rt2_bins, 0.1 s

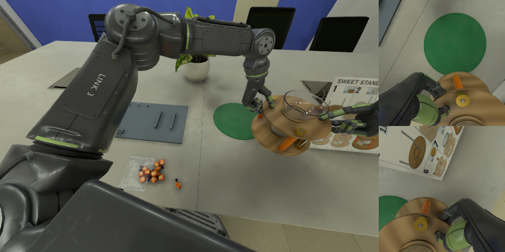R 506 -292 203, 4 85 -53, -3 -53 -85, 5, tips 15 38 124, 23 59 126, 5 57 126, -10 43 56, -22 42 51. L 514 -124 201, -5 -85 -52, -2 -52 85, 6, tips 16 -36 124, 25 -57 126, 7 -57 125, -10 -43 56, -22 -42 51. Base. Head 20 50. Camera 96 24 511, 60 22 -77, 34 -94 0

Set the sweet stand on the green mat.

0 128 128 128 128 128 128 255 128 128 128 128 128 128 128 128 128 128 128 128 128 128 128 128 128 128 128 128 128 255 128 128 128 128 128 128 128 128 128 128 128 128 128 128 128 128 128 129 128 128
